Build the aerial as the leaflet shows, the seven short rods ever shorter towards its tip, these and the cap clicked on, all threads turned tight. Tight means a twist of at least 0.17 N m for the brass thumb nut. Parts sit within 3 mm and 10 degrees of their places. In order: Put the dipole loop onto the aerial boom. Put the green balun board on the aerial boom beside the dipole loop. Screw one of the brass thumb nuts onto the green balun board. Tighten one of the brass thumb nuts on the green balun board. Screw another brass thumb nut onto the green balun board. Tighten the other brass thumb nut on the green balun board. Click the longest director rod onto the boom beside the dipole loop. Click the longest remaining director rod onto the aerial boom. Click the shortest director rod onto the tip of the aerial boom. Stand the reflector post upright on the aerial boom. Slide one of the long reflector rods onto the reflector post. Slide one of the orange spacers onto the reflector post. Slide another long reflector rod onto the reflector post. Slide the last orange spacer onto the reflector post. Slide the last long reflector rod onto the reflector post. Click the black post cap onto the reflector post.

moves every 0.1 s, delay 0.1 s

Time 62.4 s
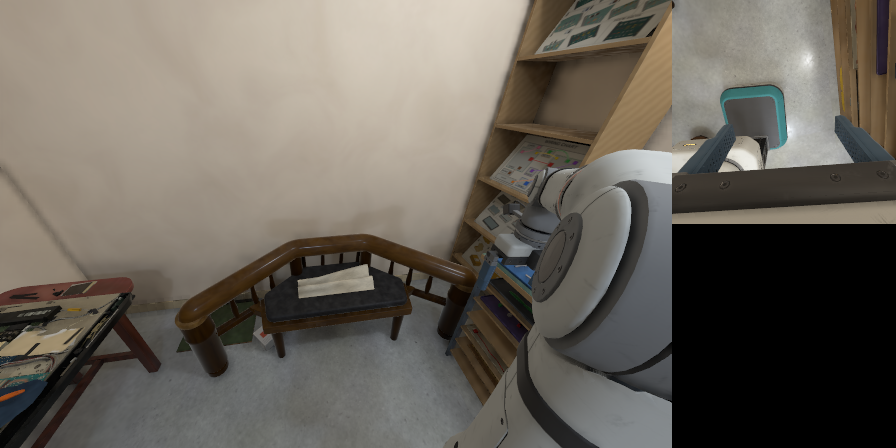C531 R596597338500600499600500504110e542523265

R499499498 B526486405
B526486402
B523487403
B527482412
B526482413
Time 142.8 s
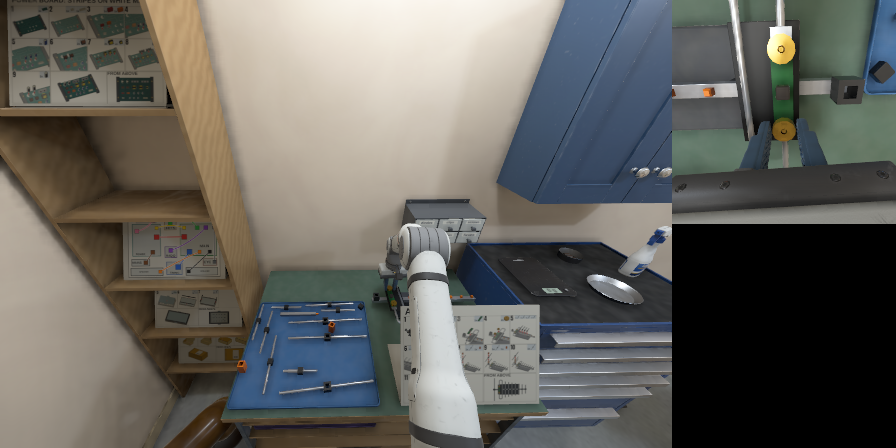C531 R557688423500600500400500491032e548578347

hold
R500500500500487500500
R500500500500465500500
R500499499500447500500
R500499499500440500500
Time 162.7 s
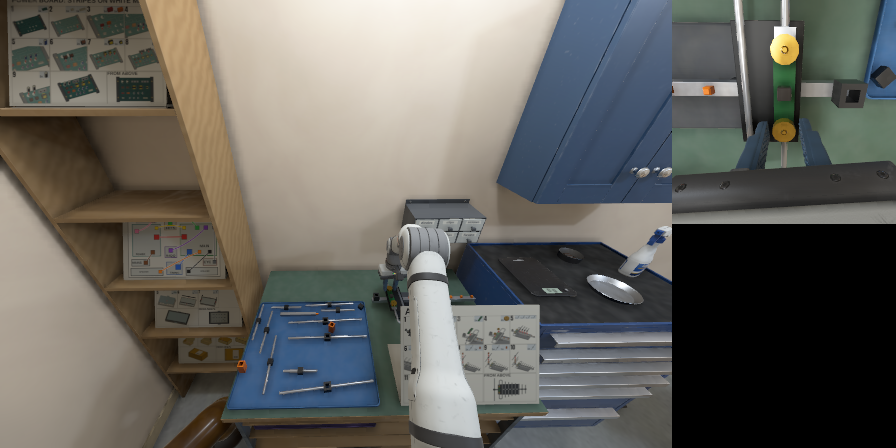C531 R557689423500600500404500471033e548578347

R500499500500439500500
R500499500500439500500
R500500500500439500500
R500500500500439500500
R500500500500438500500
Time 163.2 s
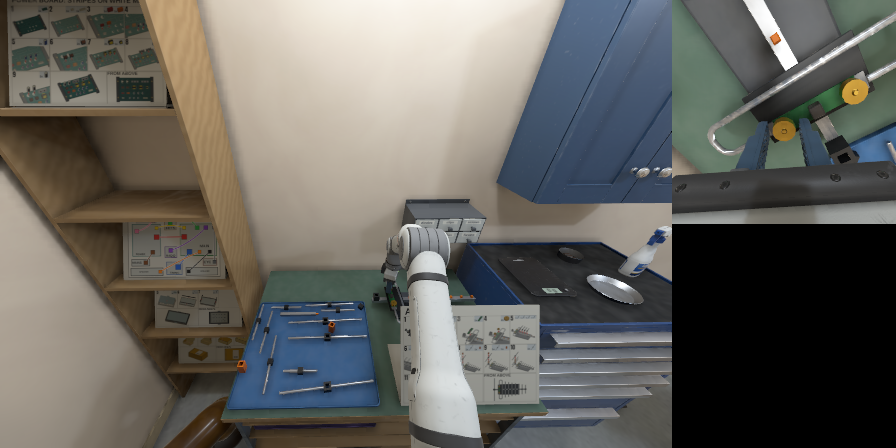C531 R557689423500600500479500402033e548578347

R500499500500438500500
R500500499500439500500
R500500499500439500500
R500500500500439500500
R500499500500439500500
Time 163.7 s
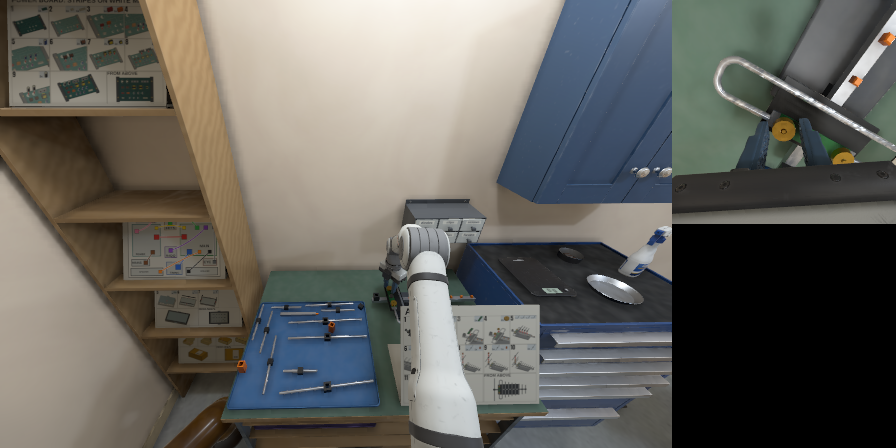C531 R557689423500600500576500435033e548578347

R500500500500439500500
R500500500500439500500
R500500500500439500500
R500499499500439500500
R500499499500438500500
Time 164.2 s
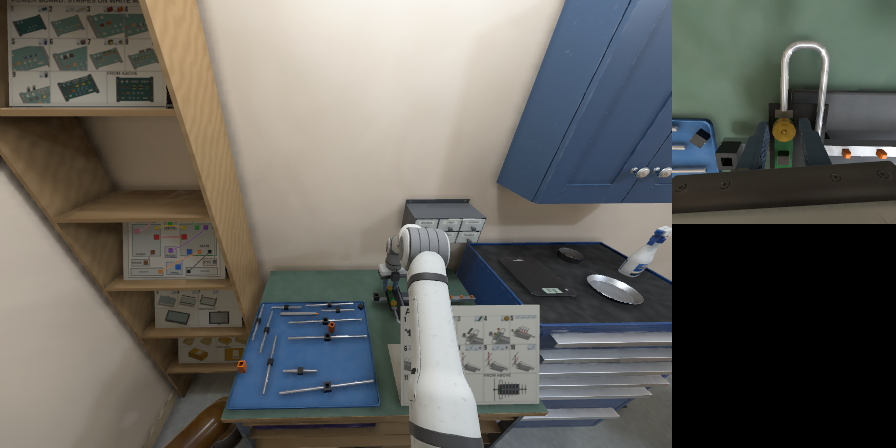C531 R557689423500600500597500525033e548578347

R500499500501438500500
R500500500500439500500
R500500500500439500500
R500500500500443500500
R500500500501462500500
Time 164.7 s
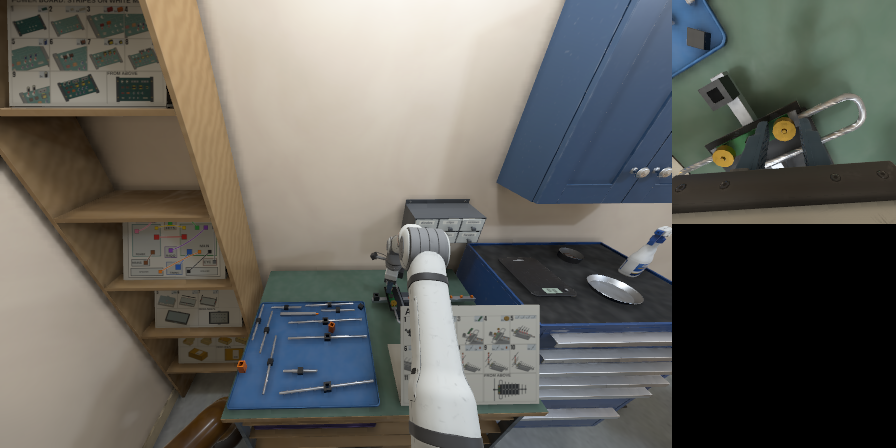C531 R557689423500600500525500597033e548578347

hold
R500499500500497500500
hold
R500500500
R500500499500501500487
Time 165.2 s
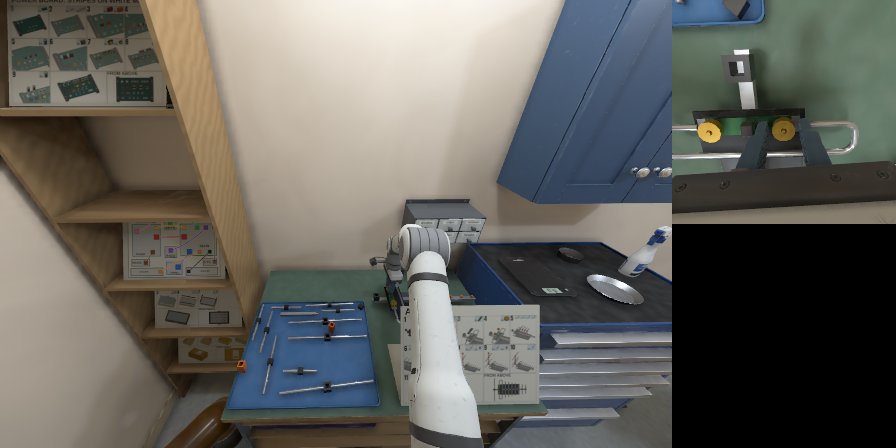C531 R557689423500600500491500600033e549578347

hold
hold
hold
hold
hold
R500500500500512500496
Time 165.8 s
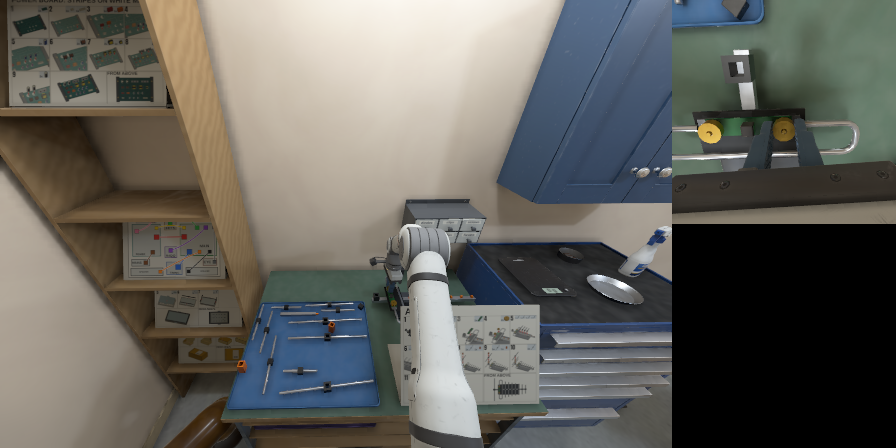C531 R557689423500600500492500600023e549578347

R500500500500535500500
R500500500500554500500
R500500500500561500500
R500500500500561500500
R500500500500561500500
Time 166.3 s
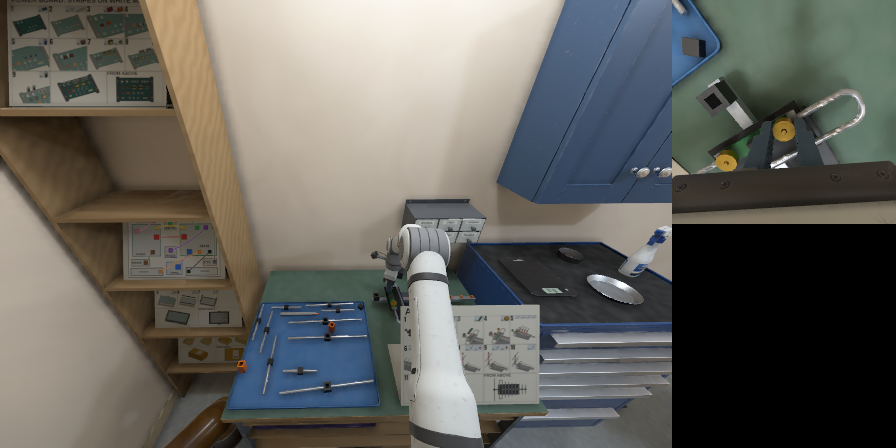C531 R557689423500600500552500585023e548578347

R500500500500561500500
R500500500500561501500
R500500500500561501500
R500500500500562501500
R500500499499562501500
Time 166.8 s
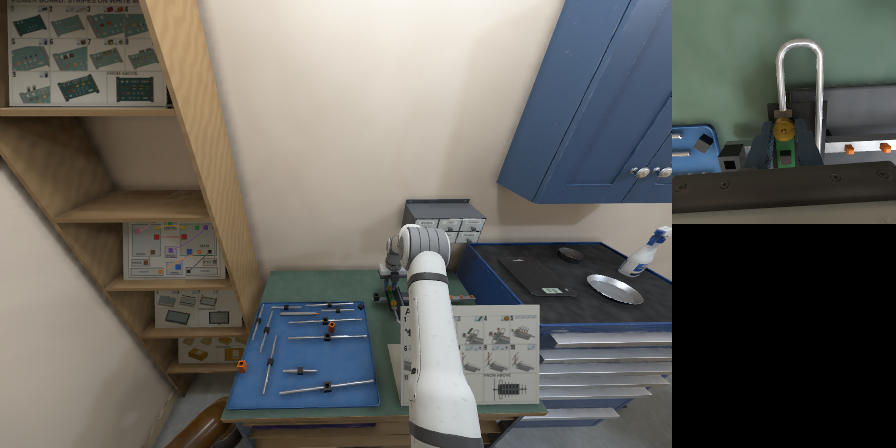C531 R557689423500600500600500496023e548578347

R500500500500561501500
R500500500500561500500
R500500500500561500500
R500500500500562500500
R500500500500562500500
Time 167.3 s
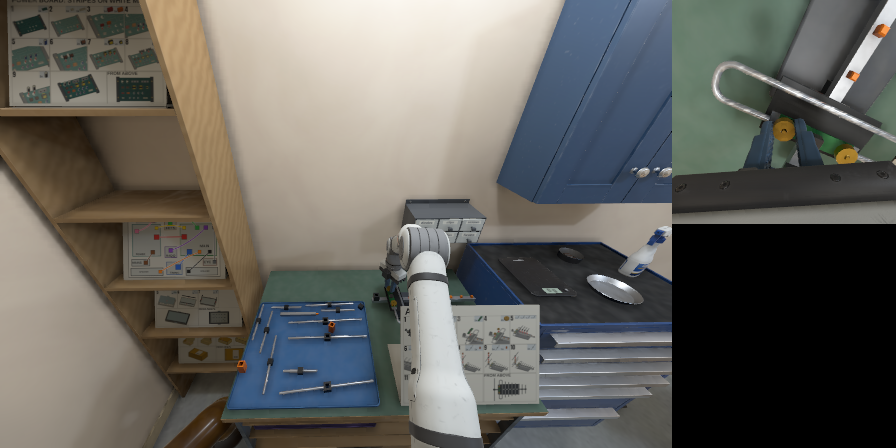C531 R557689423500600500544500410023e548578347

R500500500500561500500
R500500500500561501500
R500500500500561501500
R500500500500562500500
R500500500500561500500
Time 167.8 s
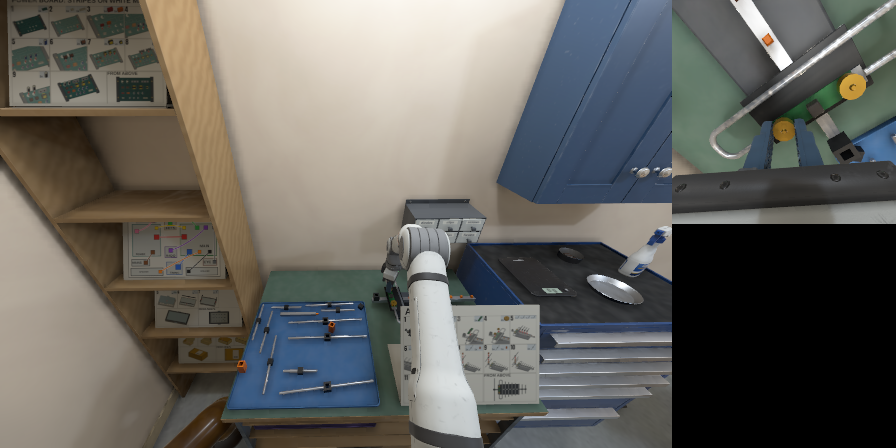C531 R557689423500600500434500425023e548578347

R500500500500561500500
R500500500500549500500
R500500500500526500500
hold
hold
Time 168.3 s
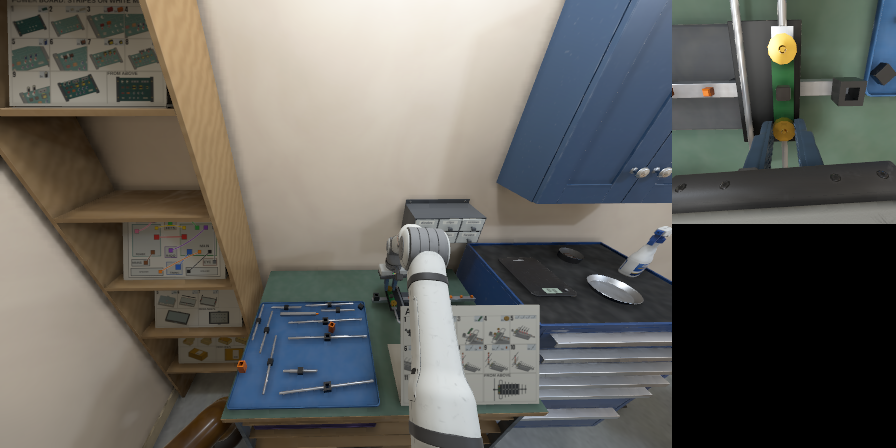C531 R557689423500600500400500491023e548578347

R500500500500500500510
hold
hold
hold
R500500499500497500500
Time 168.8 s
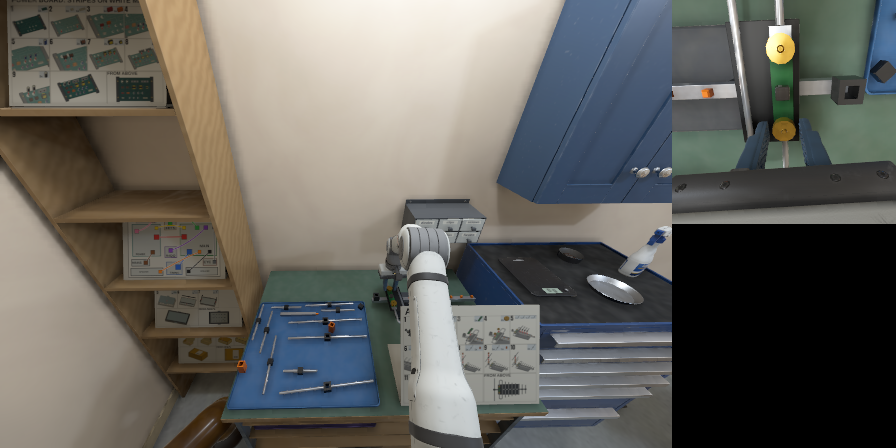C531 R557689423500600500400500491033e548578347

R500500499500478500500
R500500500500458500500
R500499500500446500500
R500500500500444500500
R500500500500444500500
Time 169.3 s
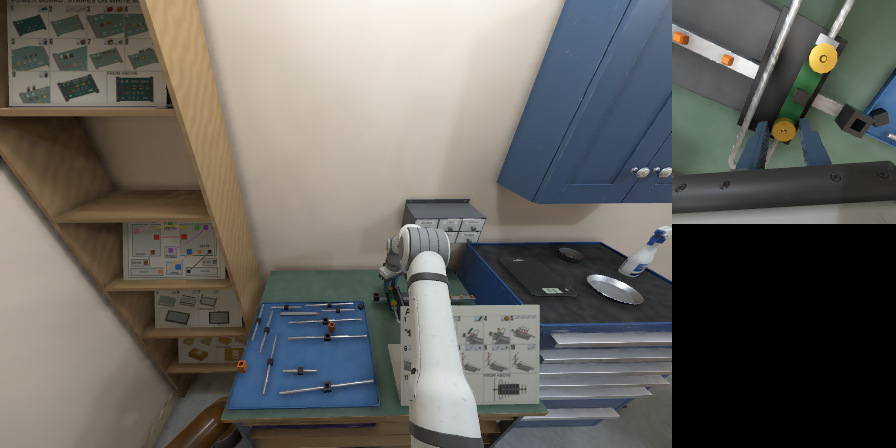C531 R557689423500600500428500431033e548578347

R500500500500444500500
R500499500500444500500
R500499499500444500500
R500499500500444500500
R500500500500444500500
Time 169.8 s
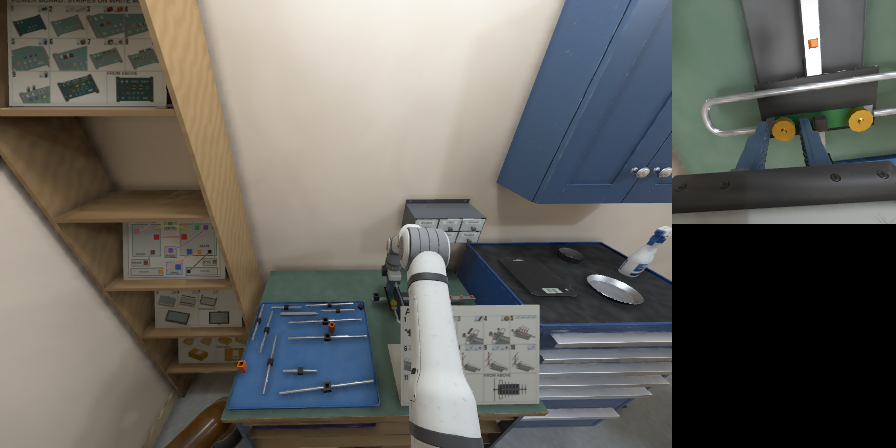C531 R557689423500600500507500400033e548578347

R500500500500444500500
R500500499500444500500
R500500499500444500500
R500500500500444500500
R500500500500444500500
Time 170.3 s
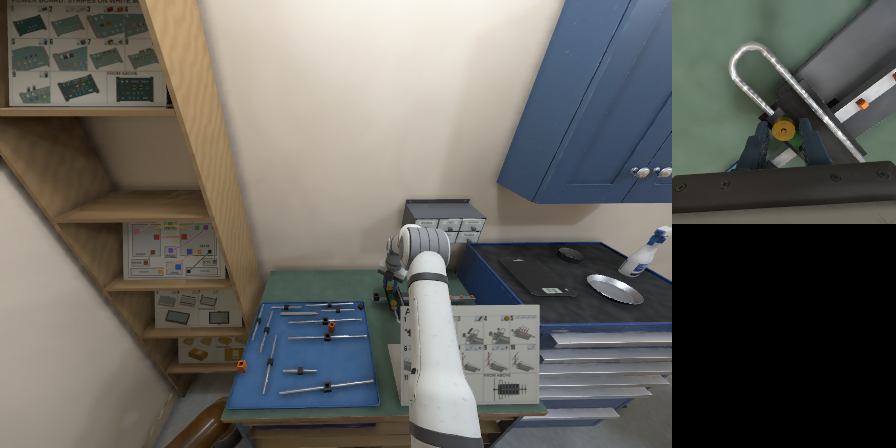C531 R557689423500600500591500459033e549578347

R500499500500447500500
R500499500500466500500
R500499500500486500500
hold
hold
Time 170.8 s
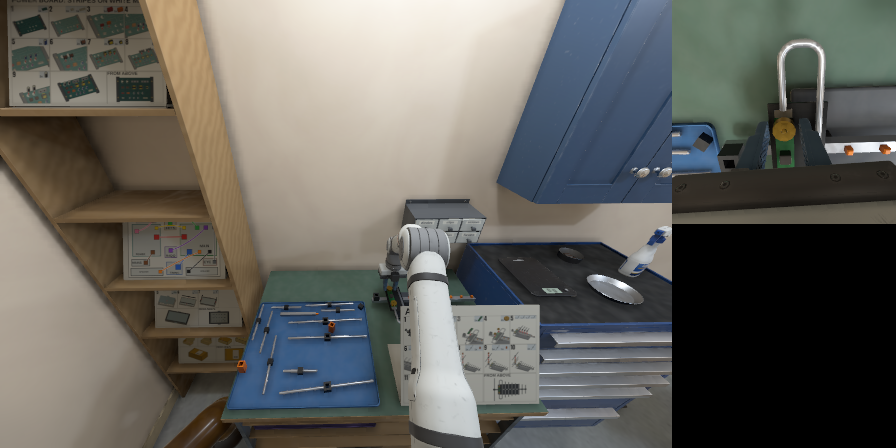C531 R557689423500600500600500509033e549578347

hold
R500500500500500500467
hold
hold
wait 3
R500500500500512500500
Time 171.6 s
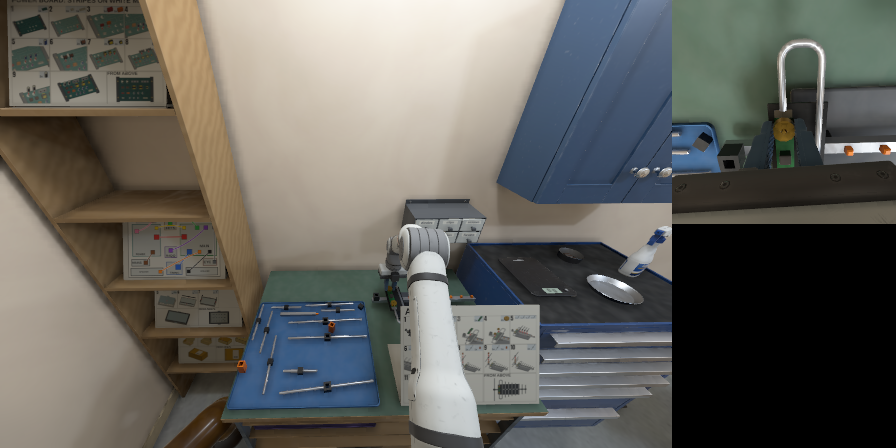C531 R557689423500600500600500509022e549578347

R500500500500533500500
R500500500500550500500
R500500500500557500500
R500500500500558500500
R500500500500558500500
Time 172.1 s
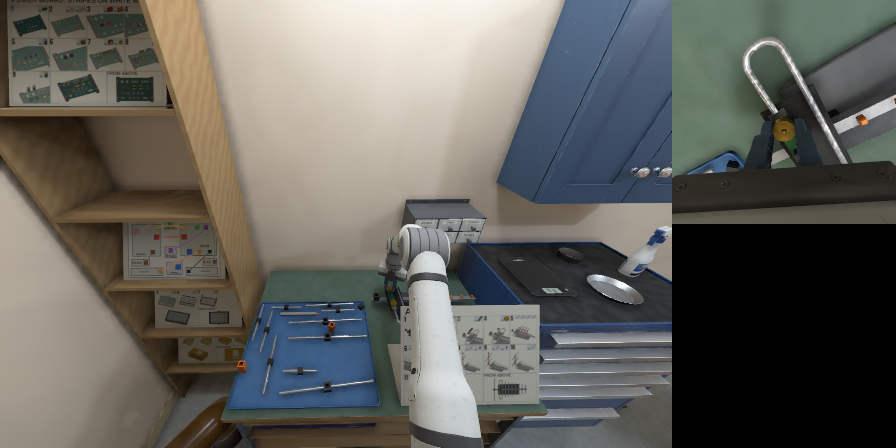C531 R557689423500600500588500452022e549578347

R500500500500558500500
R500500500500557500500
R500500500500557500500
R500500500500558500500
R500500500500546500500
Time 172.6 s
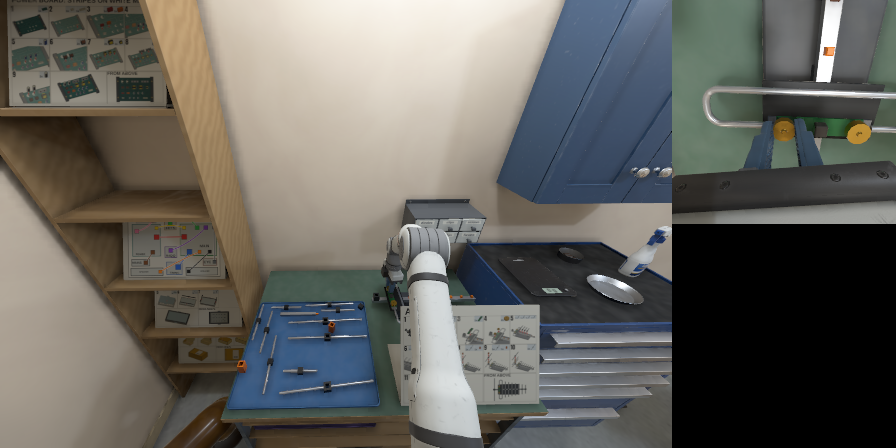C531 R557689423500600500496500400022e548578347

R500500500500525500500
hold
hold
hold
R500500500500501500510
R500500500500501500506
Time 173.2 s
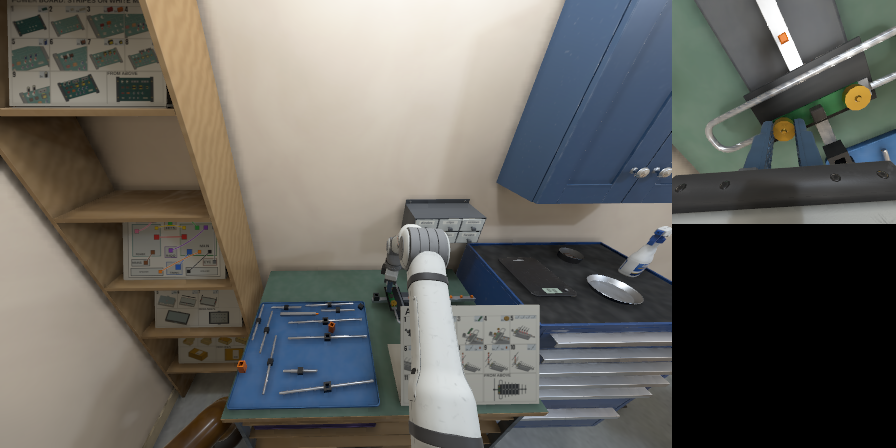C531 R557689423500600500466500406022e548578347

hold
hold
R500493499
R500482499
R494473499500499500500
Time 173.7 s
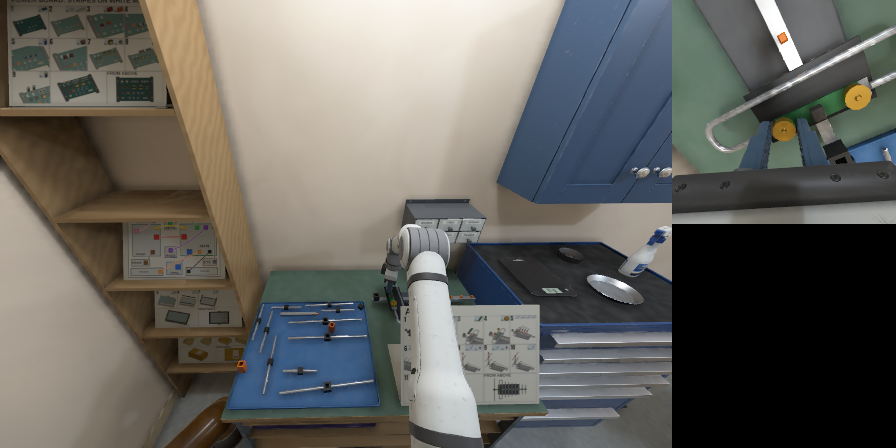C531 R557689423500600500465500406028e548578347

R484470498500497500500
R469479495500495500500
R455492493500492500500
R444505491500490500500
R440510491500489500500
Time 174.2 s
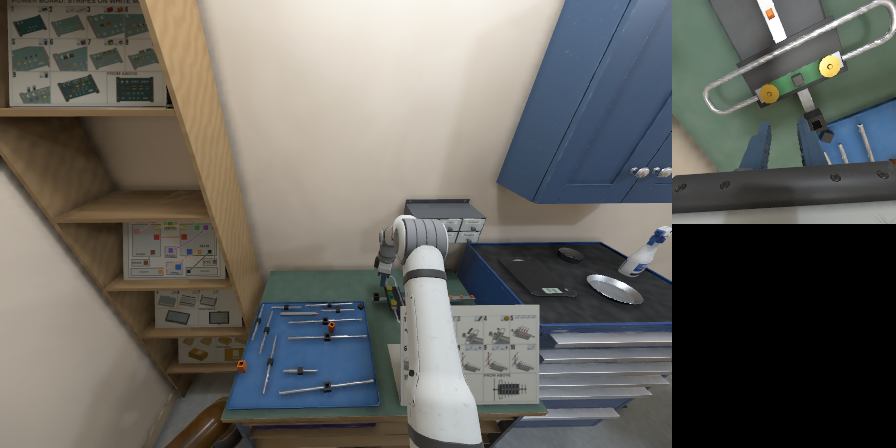C531 R543678421500600500473500404028e539569343

R439511490500490500500
R439510490500490501500
R439511490499489501500
R439511490500489500500
R441512491500490500500
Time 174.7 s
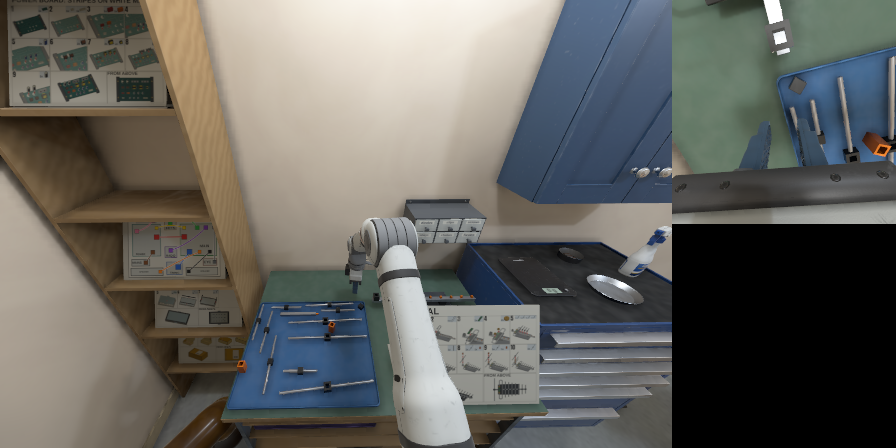C531 R516683416500600500490500401028e526570343

R445512491500490500500
R457513493500492501500
R475515496
R490513498500499501500
hold
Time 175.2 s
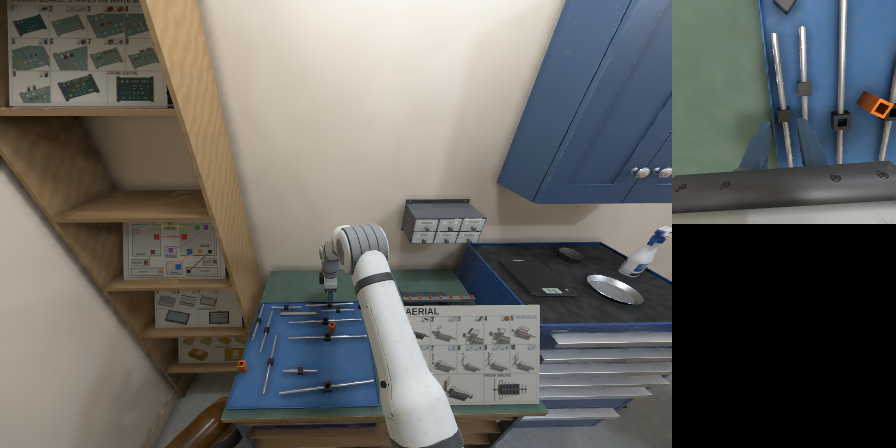C531 R492691412500600500504500400028e513575343

R500501500500499500500
hold
R501500500500500500500
R500501500
R500508500500499500500
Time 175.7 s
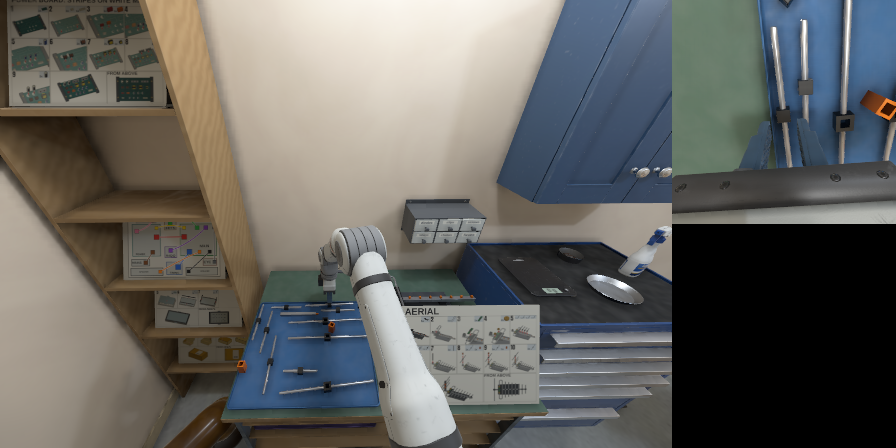C531 R491692412500600500505500400028e512575343

R499516500500498500500
R500519500
R500516500
R500513500
R500511500
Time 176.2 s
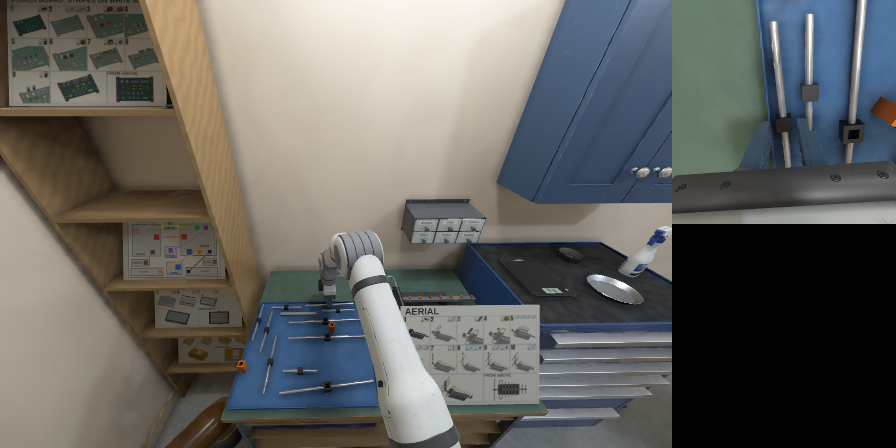C531 R491699412500600500507500400028e512579345

R500507500
hold
hold
hold
R500500500500500500472
hold
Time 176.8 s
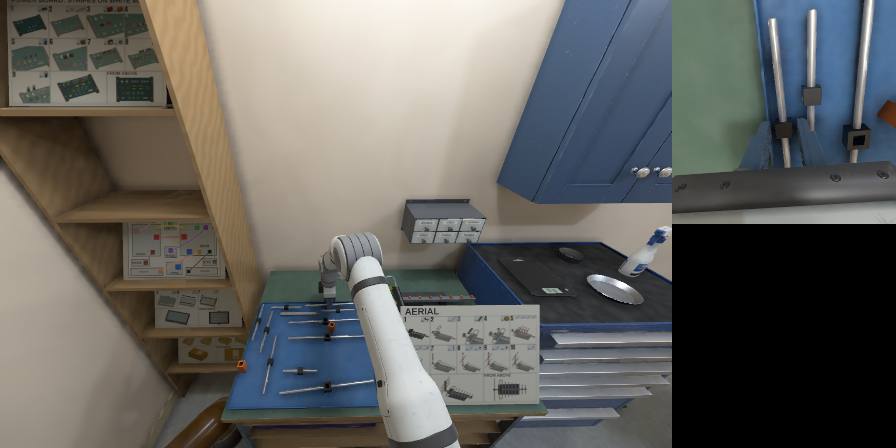C531 R491702412500600500507500400028e511582346

hold
hold
R500497500
R500486500
R501473500500499500500
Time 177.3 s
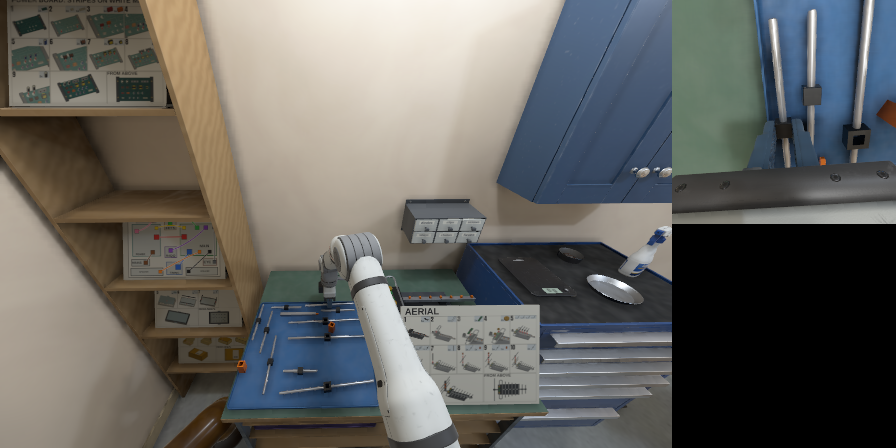C531 R491700412500600500507500400017e512580345

R508462500500496500500
R517458500500492500500
R529462500500485500500
R540472499500479500500
R553483500500473500500
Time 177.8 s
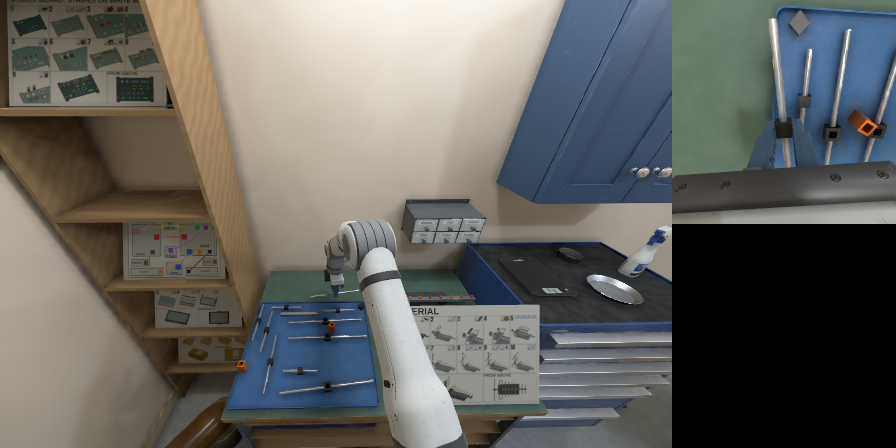C531 R502682412500600501526501403017e519568340

R561490500500470500500
R565494500500468499500
R565495500500467499500
R565495499500466499500
R566495499500466500500
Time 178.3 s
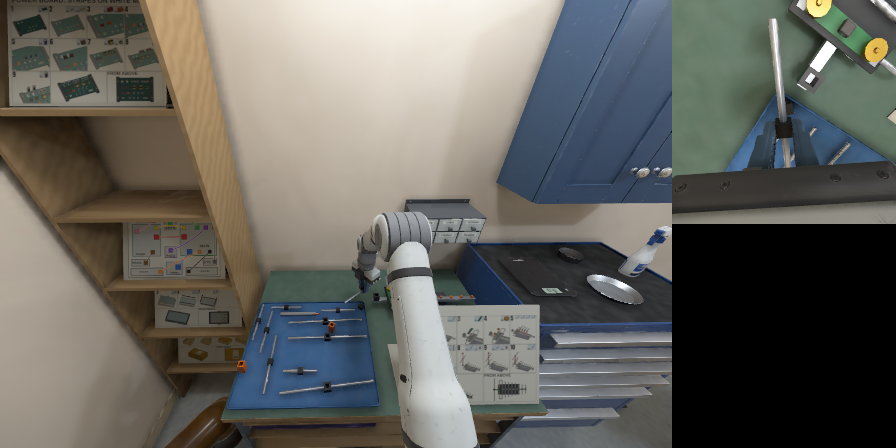C531 R534679413500600500573500432017e536563339

R566495499500466500500
R566495500500467499500
R565496500500467499500
R563497500500468499500
R552505499500473500500
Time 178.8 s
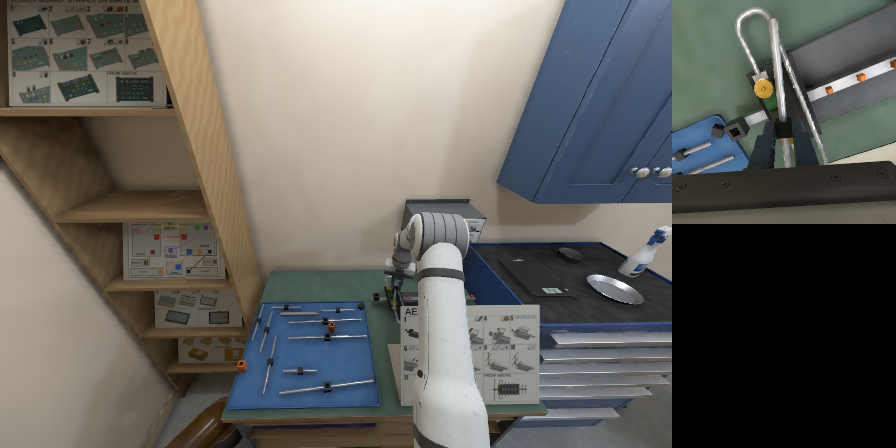C531 R567676413499600500599500483017e553565339

R538513499500480500500
R521519500500488499500
R510519500
R502513500
R500505500500500500500
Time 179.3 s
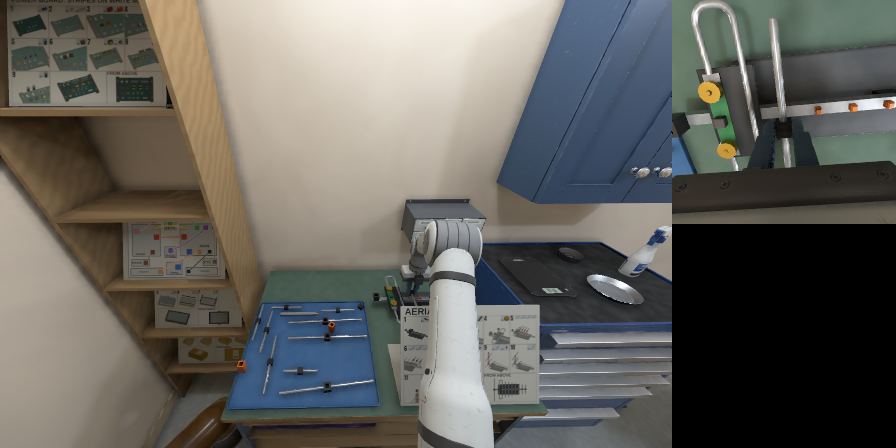C531 R578684413500600499600500503017e559570341

hold
hold
R499504501501500500500
R499509502
R500510502
R500508502
